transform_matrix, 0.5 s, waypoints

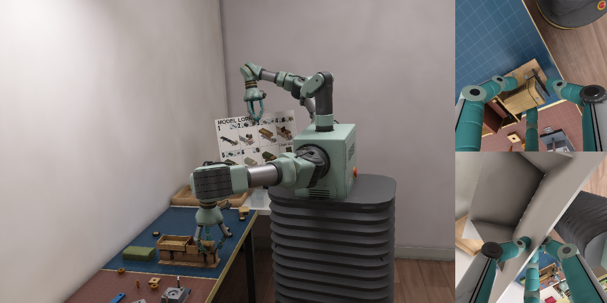R 446 -437 394, -17 20 -97, -63 73 26, 0, tips 0 -8 146, 5 5 146, -5 5 146. L 364 293 77, 8 -8 -99, -99 -12 -7, 47, tips 0 32 146, 27 -15 147, -29 -15 147. Base. Camera -261 1431 704, 41 -88 -23, -91 -41 -8
right matrix: -0.758 -0.629 -0.170 0.446 -0.652 0.733 0.195 -0.437 0.002 0.259 -0.966 0.394; gripper: 0.000; thumb: 0.000 -0.008 0.146; index: 0.005 0.005 0.146; middle: -0.005 0.005 0.146
left matrix: 0.118 -0.990 0.079 0.364 -0.989 -0.124 -0.076 0.293 0.084 -0.069 -0.994 0.077; gripper: 0.047; thumb: 0.000 0.032 0.146; index: 0.027 -0.015 0.147; middle: -0.029 -0.015 0.147
base: 0.000 0.000 0.000

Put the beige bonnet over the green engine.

right matrix: -0.758 -0.629 -0.171 0.445 -0.652 0.732 0.196 -0.437 0.002 0.260 -0.966 0.396; gripper: 0.027; thumb: 0.000 0.015 0.130; index: -0.022 -0.013 0.121; middle: 0.021 -0.012 0.123
left matrix: 0.136 -0.988 0.078 0.366 -0.987 -0.141 -0.073 0.277 0.084 -0.067 -0.994 0.101; gripper: 0.081; thumb: 0.000 0.047 0.146; index: 0.042 -0.024 0.146; middle: -0.045 -0.027 0.145
